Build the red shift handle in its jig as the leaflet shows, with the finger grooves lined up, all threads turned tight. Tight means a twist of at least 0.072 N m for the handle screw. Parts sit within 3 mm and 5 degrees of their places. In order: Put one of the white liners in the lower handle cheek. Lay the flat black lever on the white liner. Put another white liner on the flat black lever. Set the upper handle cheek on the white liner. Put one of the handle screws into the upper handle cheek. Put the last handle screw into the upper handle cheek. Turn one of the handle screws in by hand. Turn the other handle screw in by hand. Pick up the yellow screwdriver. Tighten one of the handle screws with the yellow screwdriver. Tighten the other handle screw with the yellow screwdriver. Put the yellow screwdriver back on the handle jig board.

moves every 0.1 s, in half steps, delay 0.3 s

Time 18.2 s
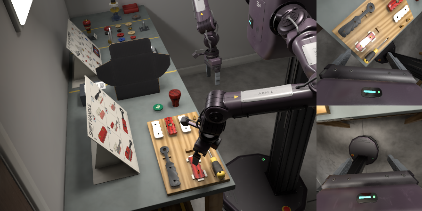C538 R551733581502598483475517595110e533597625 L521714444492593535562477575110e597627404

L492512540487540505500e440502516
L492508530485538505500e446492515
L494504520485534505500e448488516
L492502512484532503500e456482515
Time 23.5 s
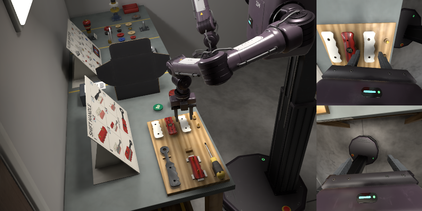C538 R551733582502598482475517595110e534597626 L509737513500600500600500510054e536633453

L502528500
L504518497
hold
hold
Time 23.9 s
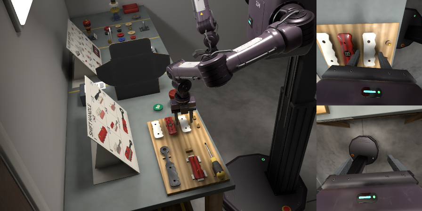C538 R551733582502598482475517595110e534597626 L508743513500600500600500510054e536636455

L502498498500500500471
hold
L502498500
hold
hold
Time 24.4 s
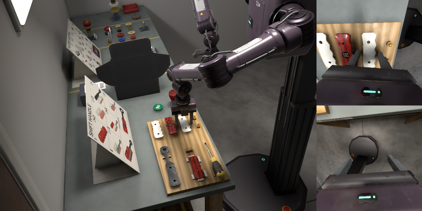C538 R551733582502598482475517595110e534597626 L509745513500600500600500510049e536638455

hold
L502496500
L502484498
L503470493
L507456472
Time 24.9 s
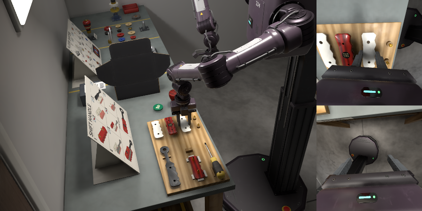C538 R551733582502598482475517595110e534597626 L509744513500600500600500510037e536637456

L508450446e511462451
L511466420
L514488404
L515498397
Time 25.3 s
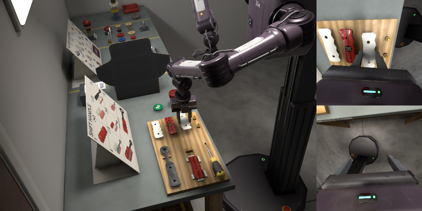C538 R551733582502598482475517595110e534597626 L509736507500600500600500510037e538632448

L515498397
L515498399
L513498402e548484444
L513498402e547482450
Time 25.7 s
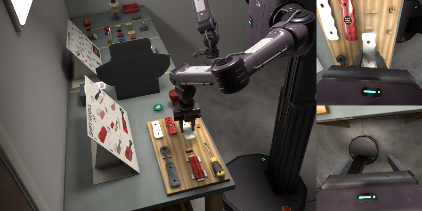C538 R551733581502598482475517595110e534597626 L512734485500600500600500510037e547628431

L513498400e550484454
L513500402e549490460
L513502408e544490467
L509510431
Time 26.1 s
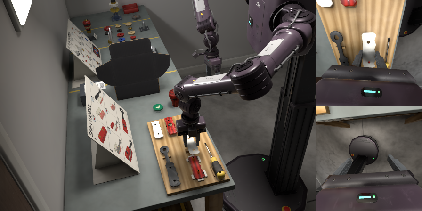C538 R551733581502598483475517595110e534597626 L514734463500600500600500510037e559624419

L506518458
L505520483
L502514498
L502506502
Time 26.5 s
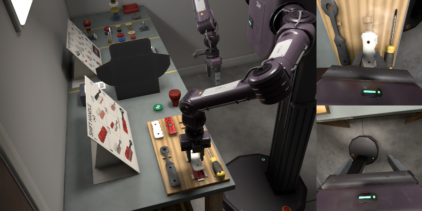C538 R551733581502598483475517595110e534597626 L516736448500600500600500510037e566623414

hold
hold
hold
hold
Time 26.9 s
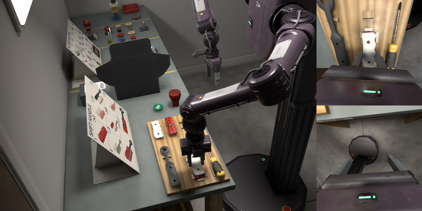C538 R551733581502598483475517595110e534597626 L516739447500600500600500510037e566625414

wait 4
L501498504
hold
hold
hold
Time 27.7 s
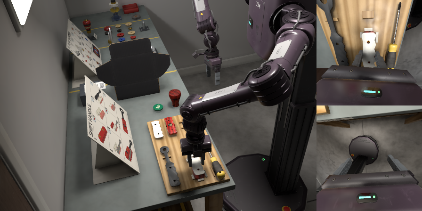C538 R551733581502598483475517595110e534597626 L516739447500600500600500510037e566625414

L504502499
L504504499
L502506500
L502506502
L502502502
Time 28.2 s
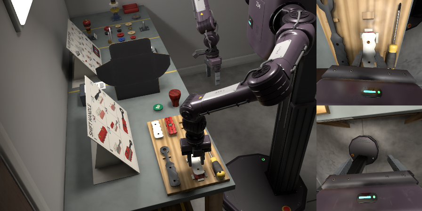C538 R551733581502598483475517595110e534597626 L516739447500600500600500510037e566625414

hold
hold
hold
hold
